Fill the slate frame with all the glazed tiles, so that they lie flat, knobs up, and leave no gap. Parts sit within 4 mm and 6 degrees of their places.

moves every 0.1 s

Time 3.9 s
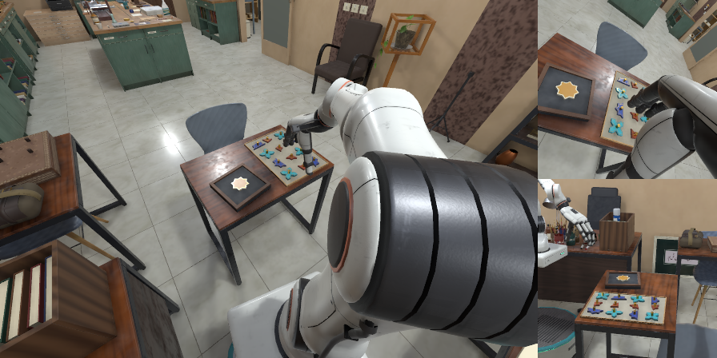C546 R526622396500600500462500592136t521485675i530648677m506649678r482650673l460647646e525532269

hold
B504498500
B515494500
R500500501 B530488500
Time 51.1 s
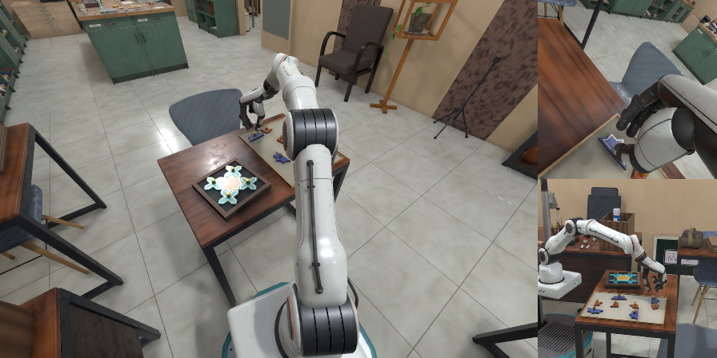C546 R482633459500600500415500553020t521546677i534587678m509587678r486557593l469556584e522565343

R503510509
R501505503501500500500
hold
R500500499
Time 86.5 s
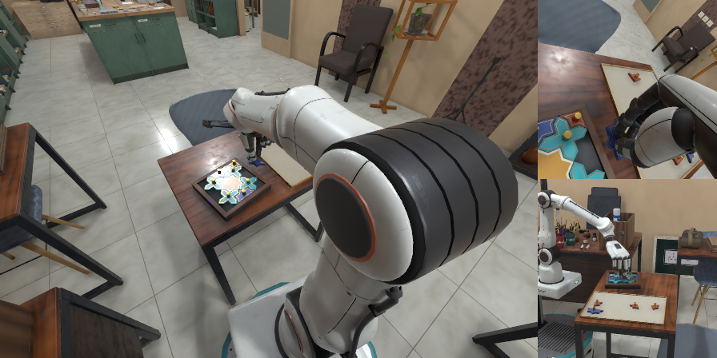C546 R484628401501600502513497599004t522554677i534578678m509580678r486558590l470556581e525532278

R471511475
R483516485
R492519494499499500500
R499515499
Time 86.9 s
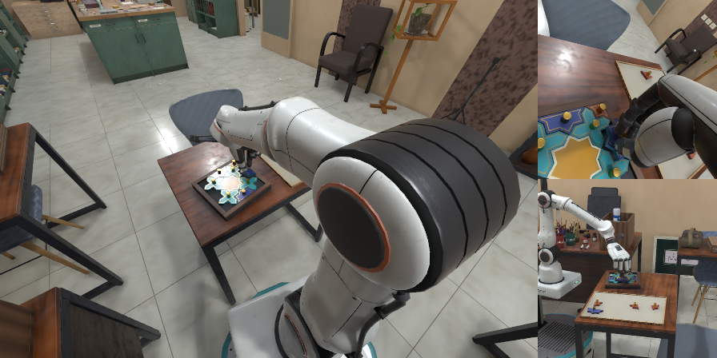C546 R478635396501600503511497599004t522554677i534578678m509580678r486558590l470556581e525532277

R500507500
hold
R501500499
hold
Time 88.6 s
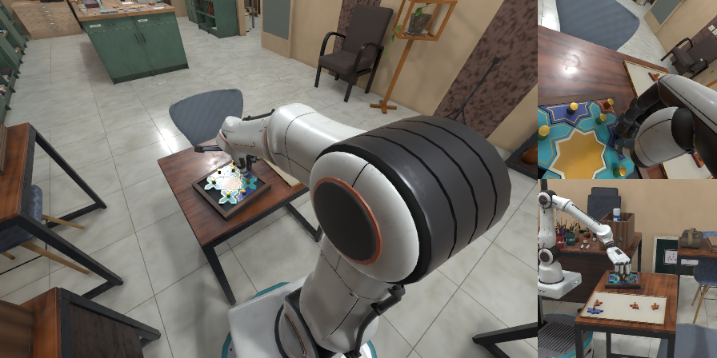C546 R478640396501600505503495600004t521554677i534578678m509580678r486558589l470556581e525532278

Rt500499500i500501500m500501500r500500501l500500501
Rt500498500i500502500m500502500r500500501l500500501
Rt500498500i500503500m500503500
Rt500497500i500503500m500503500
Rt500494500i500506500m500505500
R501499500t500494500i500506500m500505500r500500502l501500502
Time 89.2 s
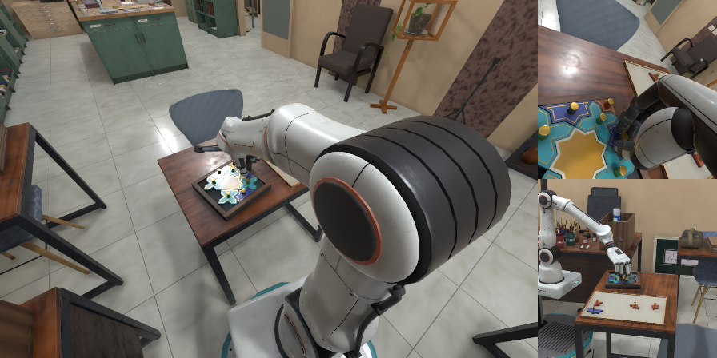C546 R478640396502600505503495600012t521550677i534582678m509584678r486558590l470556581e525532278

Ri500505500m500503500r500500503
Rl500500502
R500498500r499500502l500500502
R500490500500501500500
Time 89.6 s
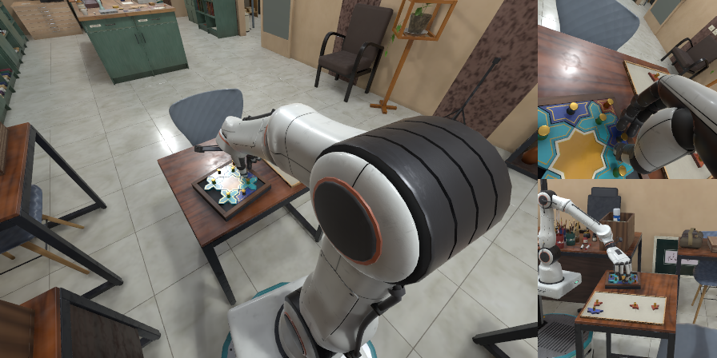C546 R478640396502600505503495600020t521546677i534587678m509587678r486558593l470556584e525532278

R503482500500502500500
R516479504500508500500
R530481508499514500500
R542486513499517500500
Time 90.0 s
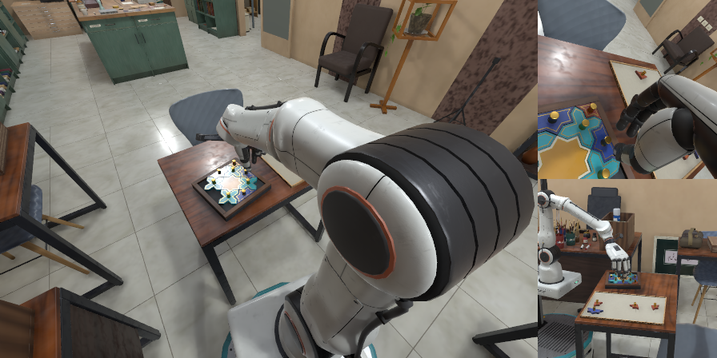C546 R484632398502600504515496599020t521546677i534587678m509587678r486558594l470556585e526532275

R550492515499517500500
R553497516499517500500
R553499515499517500500
R555499516500517499500
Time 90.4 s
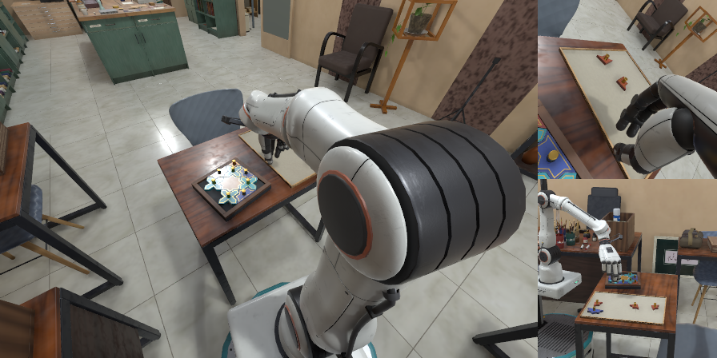C546 R506630405501600502539498592020t521546677i534587678m509587678r486558594l470556585e525532278

R554500515500517499500
R554501515500517499500
R553502515500517499500
R550504515500517499500
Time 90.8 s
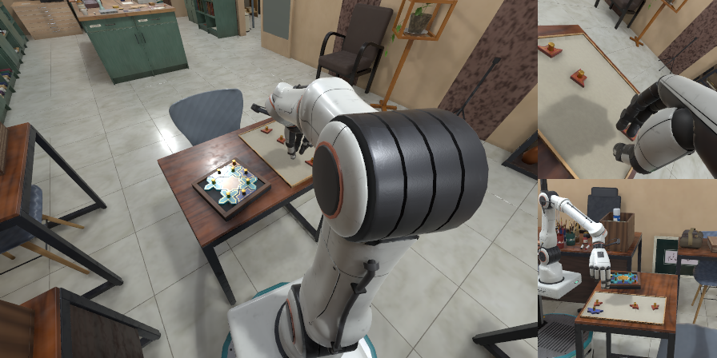C546 R529630411500600501561499579020t521546677i534587678m509587678r486558594l470556585e525532285

R546507513500517499500
R536511510500516500500
R523513507500513499500
R512512503500508499500
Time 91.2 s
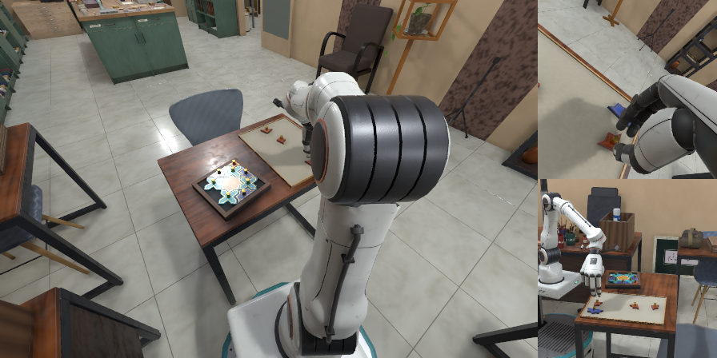C546 R544634416499600500577501563020t521546677i534587678m509587678r486558594l470556585e526534294

R504507501500504499500
R501502499
hold
hold
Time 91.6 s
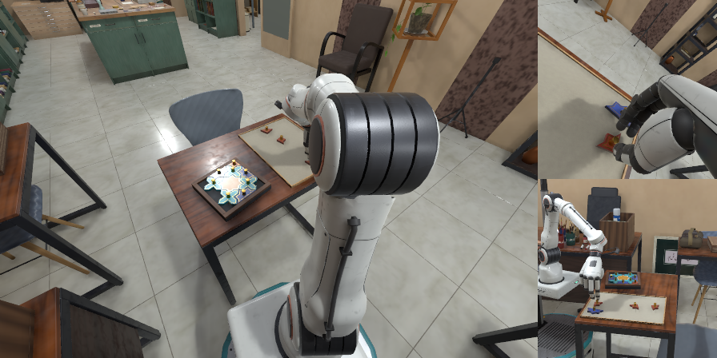C546 R545636416500600500580500561020t521546677i534587678m509587678r486558594l470556585e526534296

R500500500
hold
hold
R499501500
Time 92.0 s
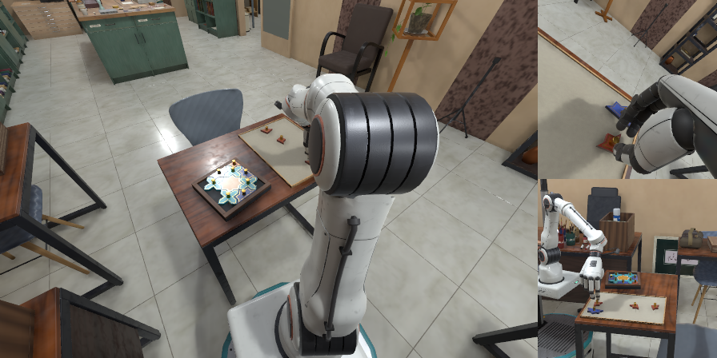C546 R545637417500600500580500561020t521546677i534587678m509587678r486558594l470556585e526534296

R497504501
R498509500
R499512500
R500512499
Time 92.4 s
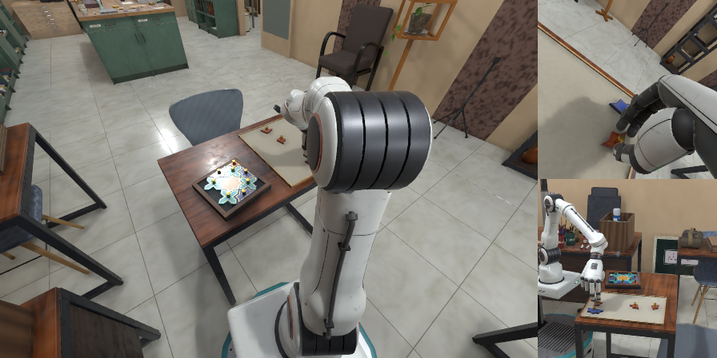C546 R544641417500600500580500561020t521546677i534587678m509587678r486558594l470556585e525535298

R500510499
hold
hold
hold
Rt500503500i500498500m500496500
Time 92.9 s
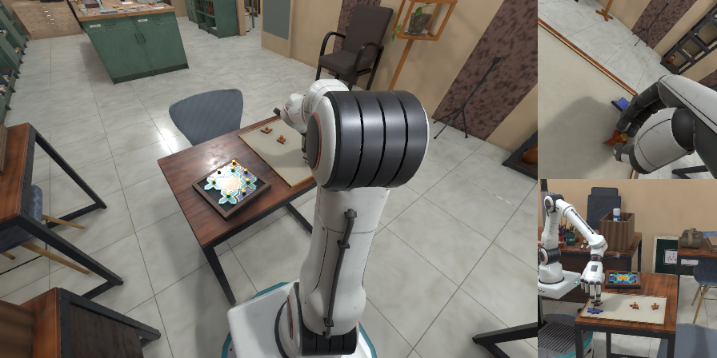C546 R544643417500600500579500561020t521546677i534587678m509587678r486558594l470556585e525535299

R500500500t500505500i500495500m500494500
Rt500505500m500494500
Rt500505500i500495500m500494499
Rt500505500i500495500m500494499
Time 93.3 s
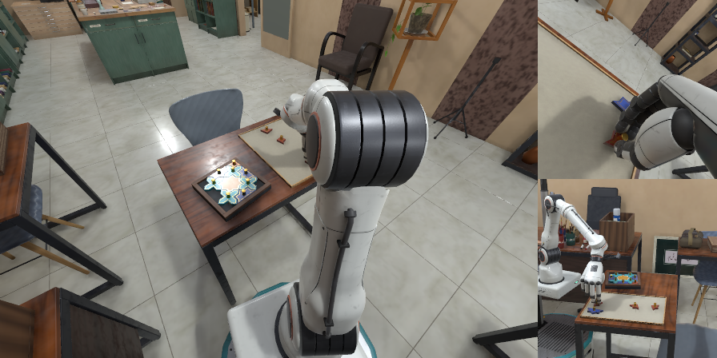C546 R544643417500600500579500561009t521551677i534582678m509581678r486558594l470556585e525535299

Rt500505500i500495500m500494500
Rt500500499i499495500m500501500
Rt500499499i499495500m500501499
Rt500505499i499499500m500497499r500500499l500500499
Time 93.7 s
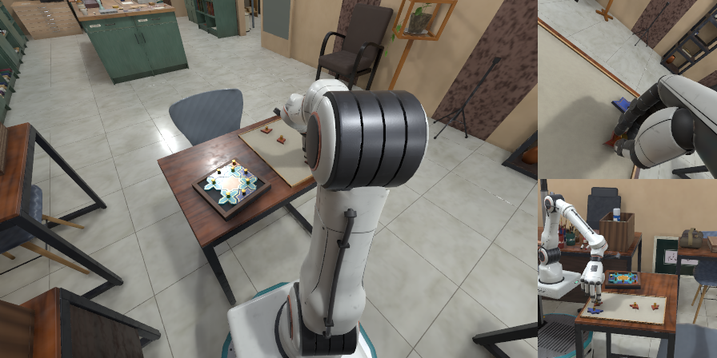C546 R544643417500600500579500561005t521552677i534577678m509579678r486558594l470556585e525535299

Ri500501499m500496499r500500497l500500498
R500498499i500501499l501500497
R500489499t500504499i500499499r500500497l501501497
R498479498r500500498
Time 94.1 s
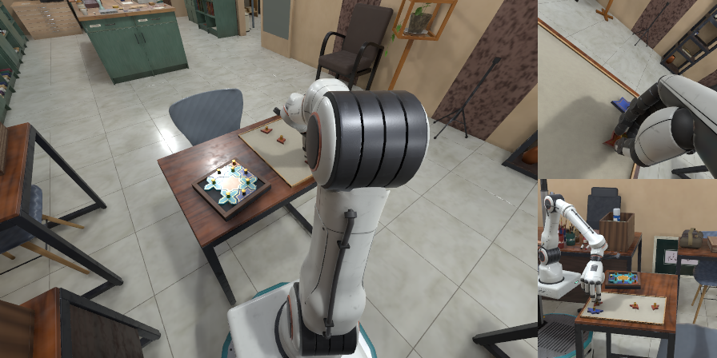C546 R544641417500600500579500561003t521553677i534577678m509578679r486557591l470556582e525535298

R490470492501499500500
R480469484
R470475476
R461483470
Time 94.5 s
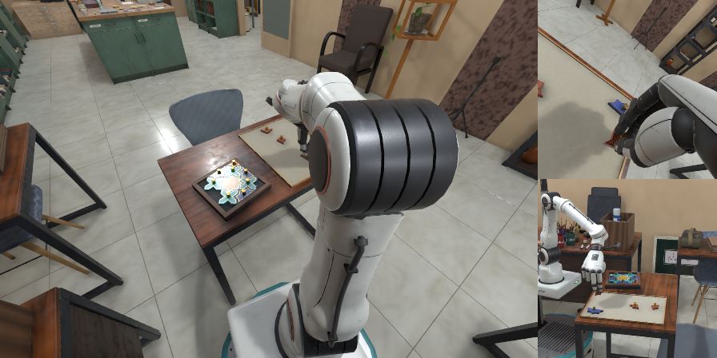C546 R536630411500600501579499561003t521553677i534577678m509578679r486558590l470557581e525533288

R457491468499499500500
R456496467
R456499466499499500500
R457500467499499500500
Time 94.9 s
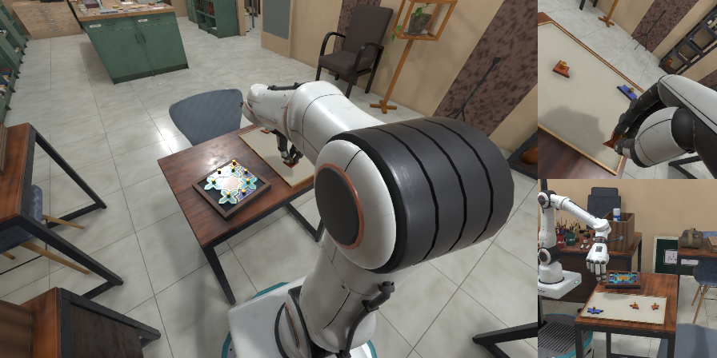C546 R518627397501600502578498562003t521553677i534577678m509578679r486558589l470557581e525532278

R456501467
R456501467498499501500
R457500467
R457500468499499501500
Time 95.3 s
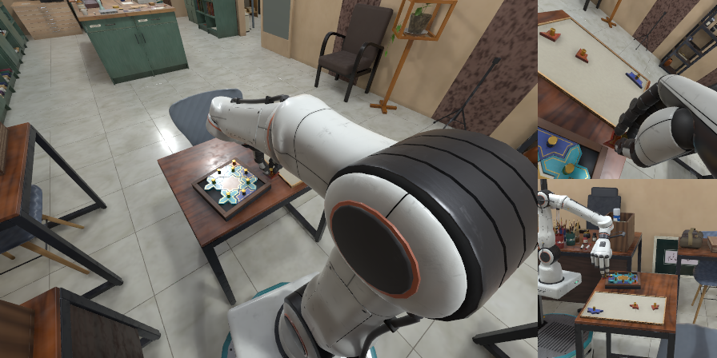C546 R499627383502600502578497563003t521553677i534577678m509578679r486558589l470557581e527532273

R456501467499499501500i499500500r500500499l500500499
R456501467
R456502467498499501500
R457503468498498501500
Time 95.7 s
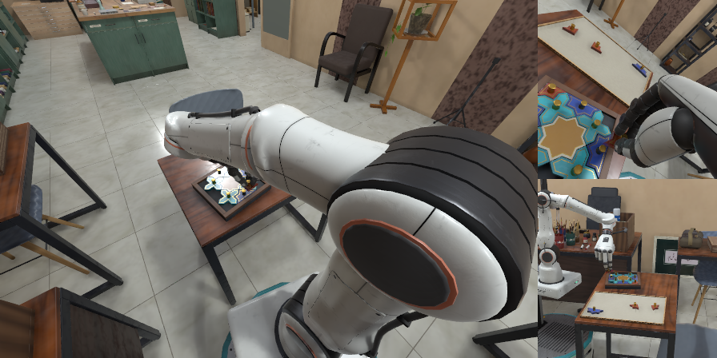C546 R481627368502600503577496564003t521553677i533577678m509578679r486557589l469557580e528532274

R459506469
R465510474
R477516483
R490519492499499501500
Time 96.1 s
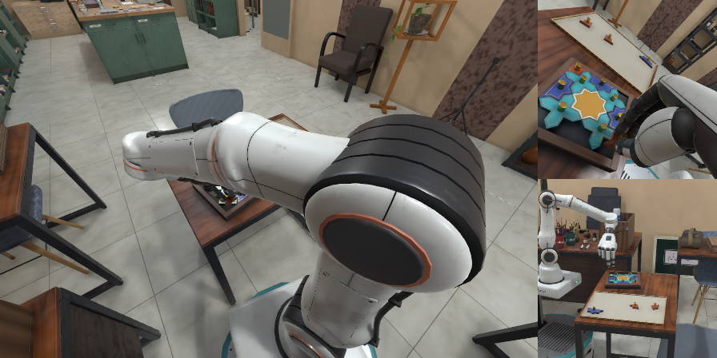C546 R466631358503600503576496565003t521553677i533577678m509578679r486557589l469557580e523532277

R498515497
R500508499
hold
hold
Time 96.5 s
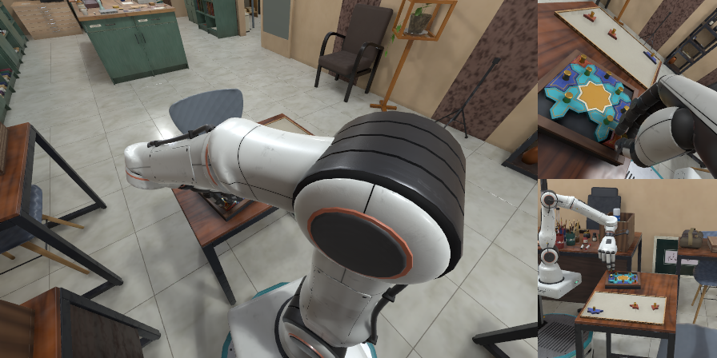C546 R465636357502600502576497565003t521553677i533577678m509578679r486557589l469557580e522532278

hold
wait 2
R501500501
hold
hold
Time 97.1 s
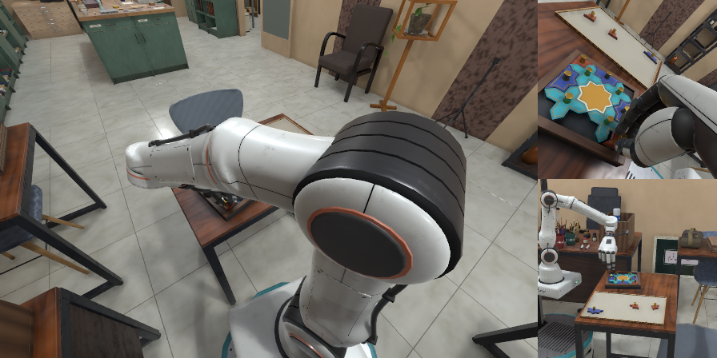C546 R465636357502600502576497565003t521553677i533577678m509578679r486557589l469557580e522532278

hold
R500500501499501501500
R500501502498501502500
R500502502
R501501501
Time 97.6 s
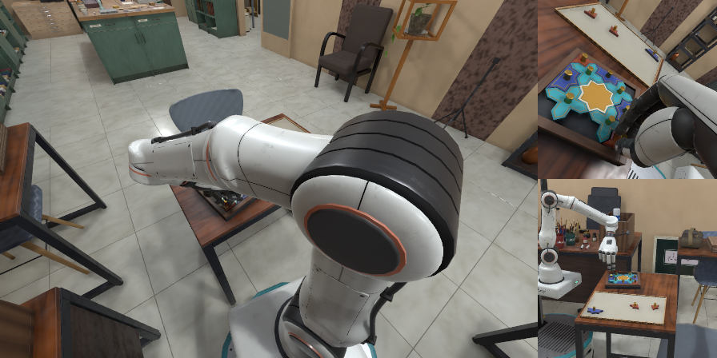C546 R465637357500600500576500564003t521553677i533577678m509578679r486557589l469557580e521532279

R501502501
R501503501
R501505500
R501505500
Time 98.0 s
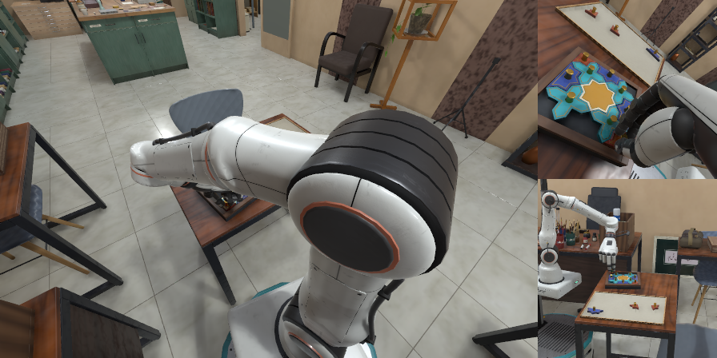C546 R465638358500600500576500565003t521553677i533577678m509578679r486557589l469557580e521532279

R501504500
R501502500
hold
hold
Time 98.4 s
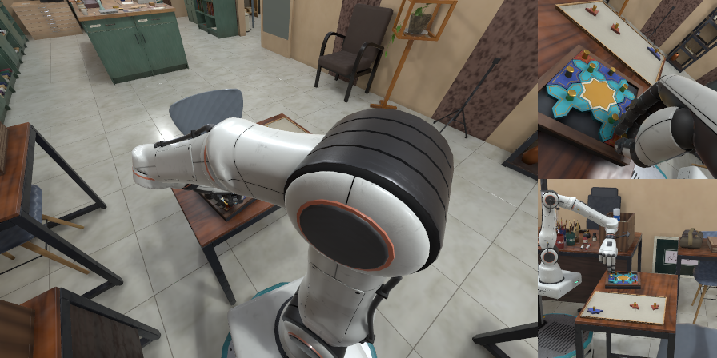C546 R465640358500600500576500565003t521553677i533577678m509578679r486557589l469557580e520532279

hold
Rt500502499m500498499
Rt500501500m500499500
Rt500499500i500501500m500501500
Rt500498500i500502500m500502500
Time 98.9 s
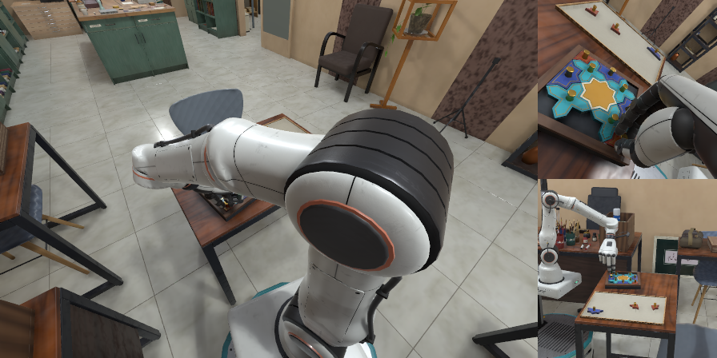C546 R465640358500600500576500565005t522552677i533578678m509579679r486557589l469557580e520532279

Rt500498500i500503500m500503500
Rt500497500i500504500m500503500
Rt500494500i500508500m500508500r500500502l500500502
Rm500506499r500500503
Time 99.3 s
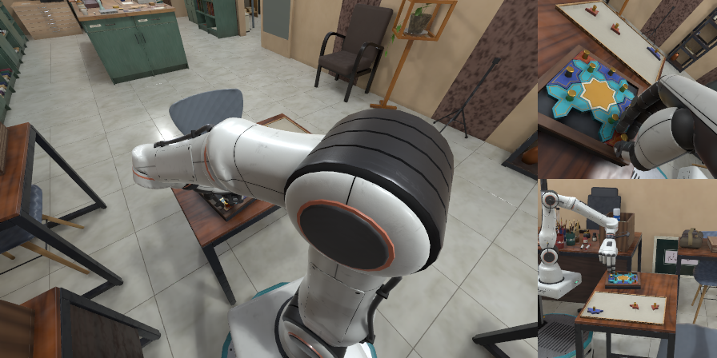C546 R465640358500600500576500565016t521547677i533584678m509585679r486557590l469556581e520532279

Rl500500502
Ri501501500r500500503l501500502
hold
Rr500500502
R500495500l501499501
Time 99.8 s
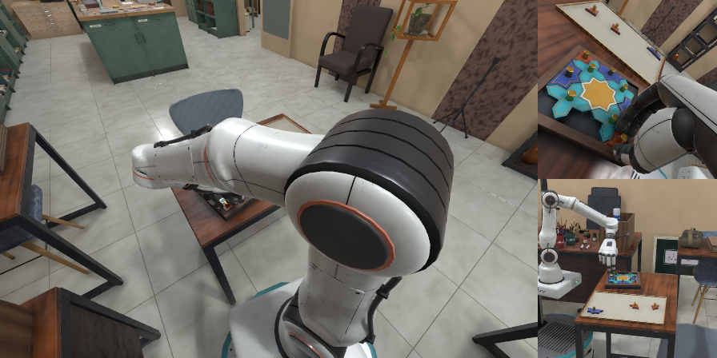C546 R465640358500600500576500565021t521545677i534587678m509587678r486557593l470556583e520532279

R500487500
R504481506500499500500
R511480518500498500500
R517483531500497500500
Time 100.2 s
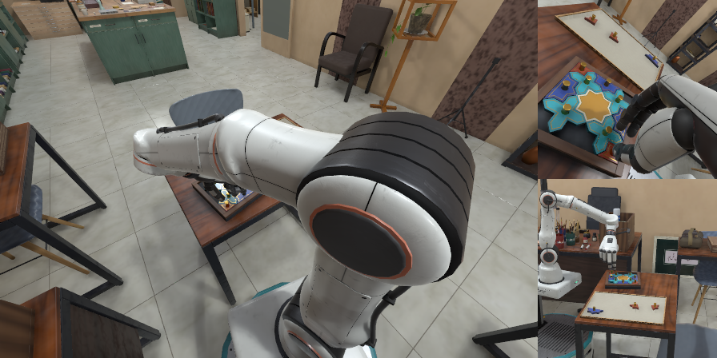C546 R468632363500600500575500566021t521545677i534587678m509587678r486557594l470555584e522532278

R521489539500496500500
R524495544500496500500
R525497546501496500500
R524499545502496500500
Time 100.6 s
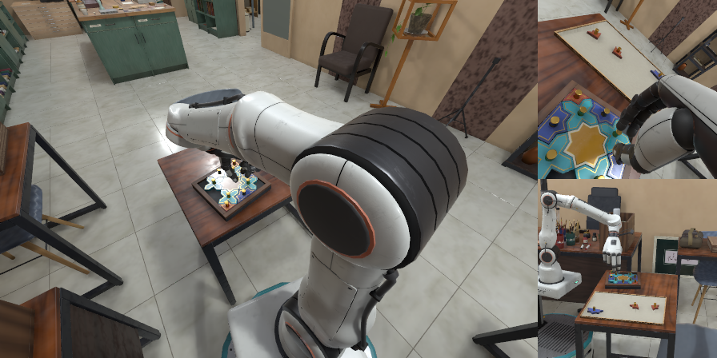C546 R477630382499600499571501571021t521545677i534587678m509587678r486557594l470555584e521532281

R524499545502496500500
R524500545502496499500
R524499545502496499500
R524500545502496500500
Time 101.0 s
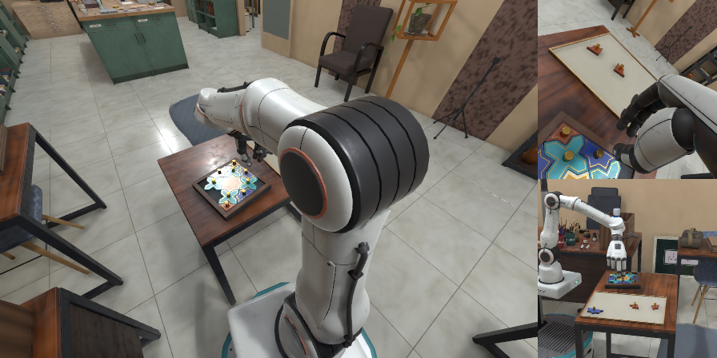C546 R487630402500600499566501575021t521545677i534587678m509587678r486557594l470555584e519533288

R525500546502496500500
R524500545502497500500
R524499545502497500500
R524499545502496500500
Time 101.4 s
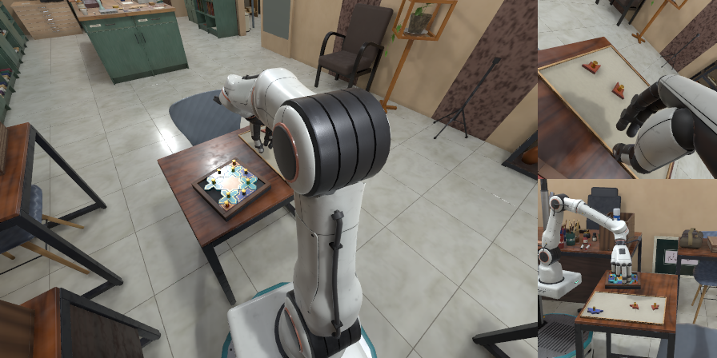C546 R497630422499600499562501579021t521545677i534587678m509587678r486557594l470555584e517536299

R524500545502496500500
R524500545502496500500
R524501546502496500500
R523503544502496499500
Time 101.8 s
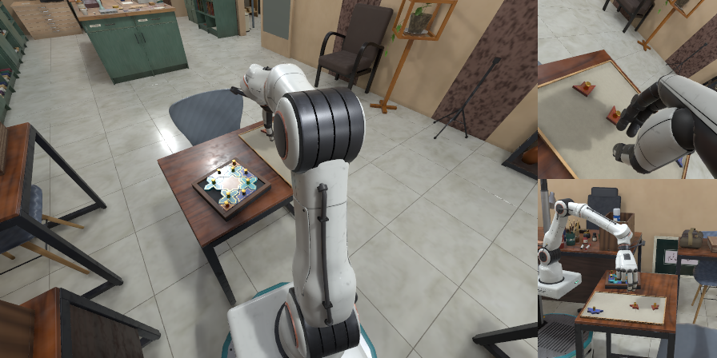C546 R507630442500600499557501582021t521545677i534587678m509587678r486557594l470555584e517541313

R521506542502496500500
R517509534502497500500
R513512524502497500500
R507512514
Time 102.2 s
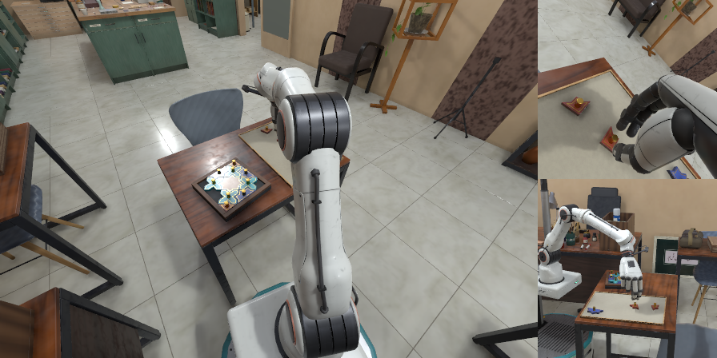C546 R514635455500600499552501585021t521545677i534587678m509587678r486557594l470555584e518547324

R503509505502499500500
R499504500
hold
hold
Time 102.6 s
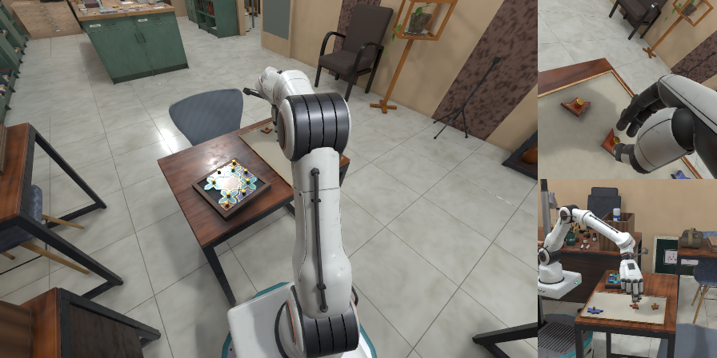C546 R514637456500600500552500586021t521545677i534587678m509587678r486557594l470555584e518548325

R500500499500500500500
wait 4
R500498499
hold
hold
hold
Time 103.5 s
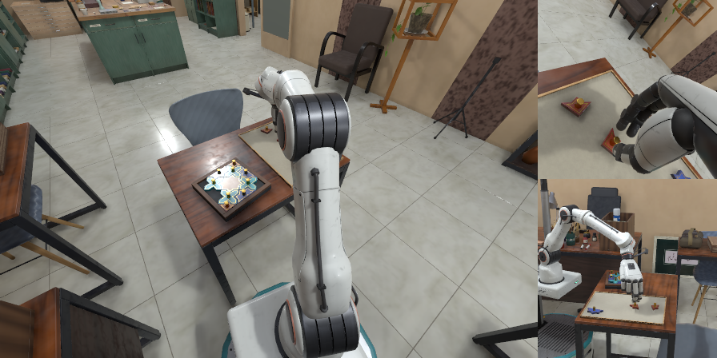C546 R514636456500600500552500586021t521545677i534587678m509587678r486557594l470555584e518548325

R499506499
R498512499
R498515499
R499511500
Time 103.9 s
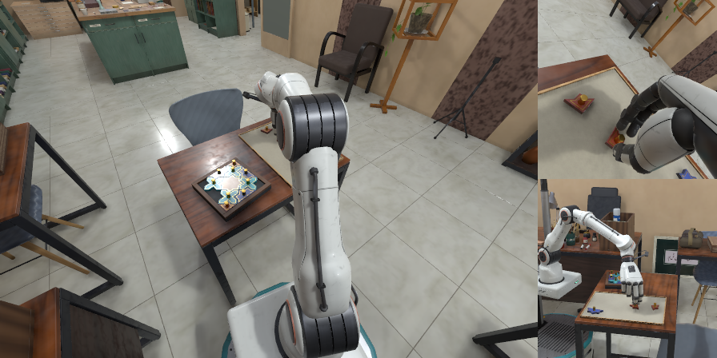C546 R513641456500600500552500586021t521545677i534587678m509587678r486557594l470555584e518549326

R500507499
hold
hold
Rt500505499i500498500m500497500
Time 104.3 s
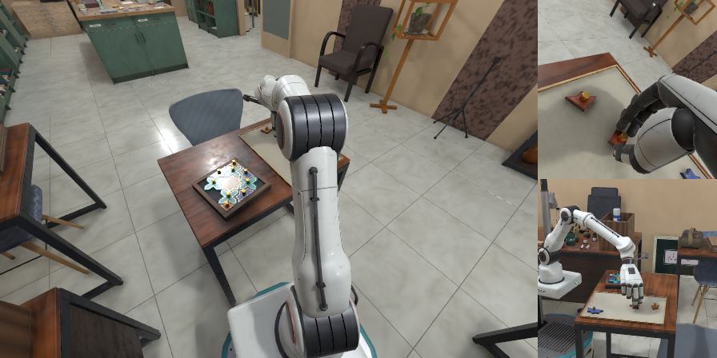C546 R513643456500600500552500586021t521545677i534587678m509587678r486557594l470555584e518549327

Rt500507499i500496500m500495500
hold
Rt500504500i500496500m500495500
Rt500503500i500496500m500495500
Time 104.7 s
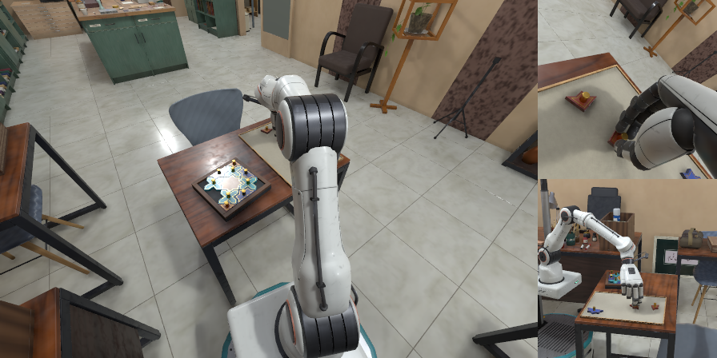C546 R513643456500600500552500586008t522552676i534582678m509581678r486557594l470555584e518549327

Ri500496500m500495500
Rt500503500i500495500m500495500
Rt500499500i500495500m500500499
Ri500495500m500501499
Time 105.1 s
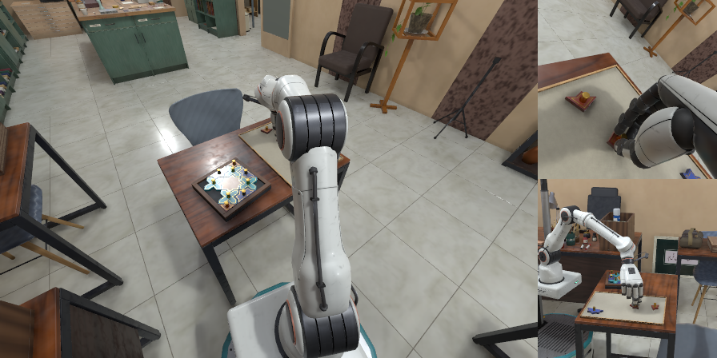C546 R513643456500600500552500586005t522552677i534577678m509579678r486557594l470555584e518549327

Rt500502499i499500499m500497499
R500498499t500504499i499500499r500500498l500500499
R500490499r500500497l500501497
R499479498r500500496
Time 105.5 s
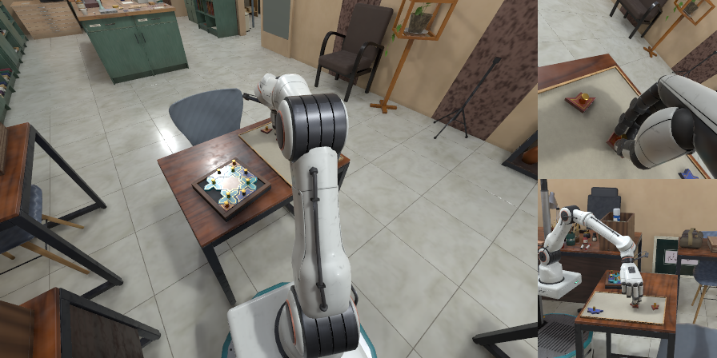C546 R513640455500600500552500586004t522553677i534577678m509578678r486557592l470556582e518549326

R492471491i500499500r500501497
R483469483l501500499
R474474475500501500500
R468483468
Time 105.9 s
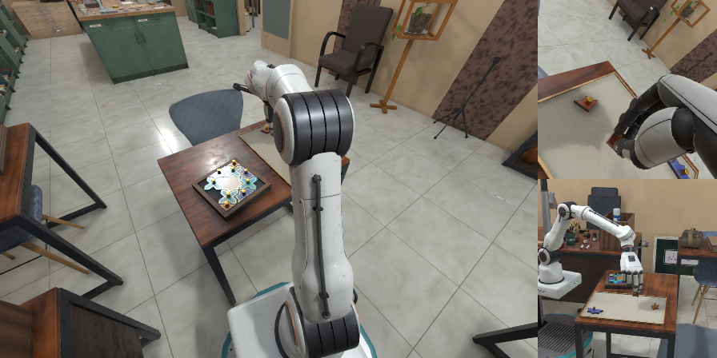C546 R505629447500600501553499585004t522553677i534577678m509578678r486558589l470556581e517544319

R464491464500501499500
R463495464
R463498464
R463499464499501500500
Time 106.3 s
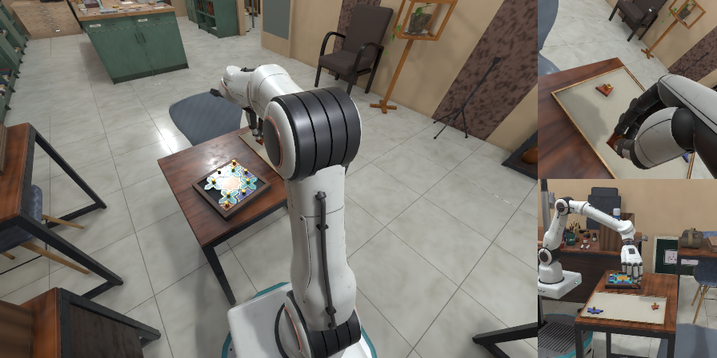C546 R489627432501600502553498585004t522553677i534577678m509578678r486558589l470556581e514539308

R463500464
R463500464
R463500463
R463500463499501500500
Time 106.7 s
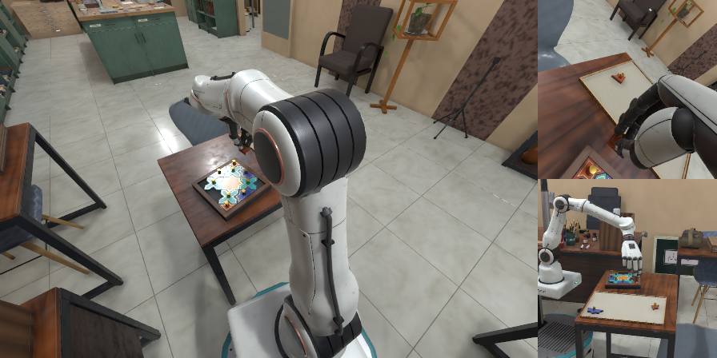C546 R473627417501600502554497584004t522553677i534577678m509578678r486558589l470556581e512537300

R463500464
R463500464
R463500464499501501500
R464501464
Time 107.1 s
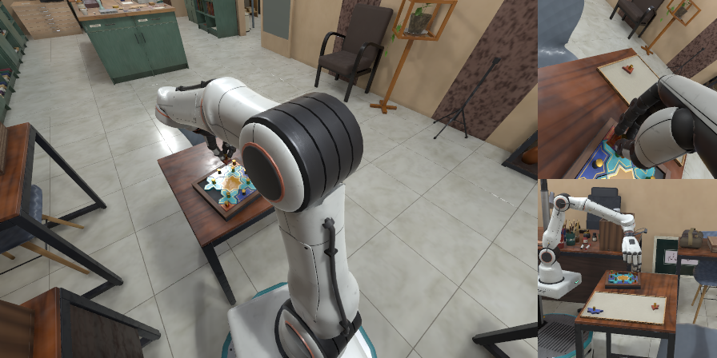C546 R457627401501600503556497583004t522553677i534577678m509578678r486558589l470556581e509536295

R463501463
R463502464499500500500
R466506467
R470510471499501500500
